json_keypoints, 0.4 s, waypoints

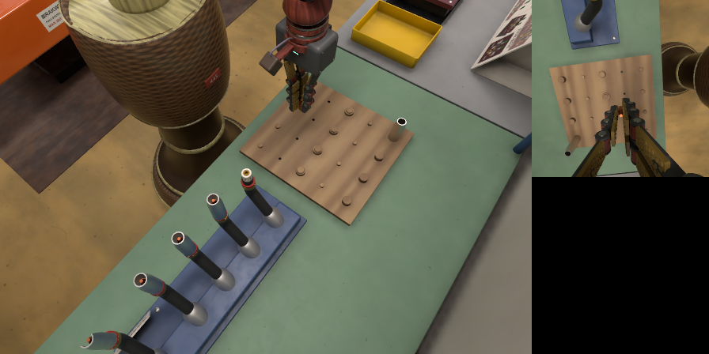R 505 -40 161, 0 1 -100, -99 14 0, 7. Camera 719 -423 711, -29 33 -90, 82 58 -5
{"arm": {"points": [505.3, -41.8, 281.2, 518.8, -42.3, 161.2, 492.1, -38.6, 161.2]}}

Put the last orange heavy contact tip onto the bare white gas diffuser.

{"arm": {"points": [511.5, -181.6, 330.3, 520.9, -183.4, 210.2, 501.3, -179.8, 210.3]}}
